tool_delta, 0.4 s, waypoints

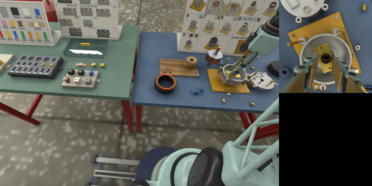R 555 543 496, 0 100 0, -57 0 -82, 35. Base. Camera 1443, 0 85 53, 100 0 0

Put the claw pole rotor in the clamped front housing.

R486493399499500500540
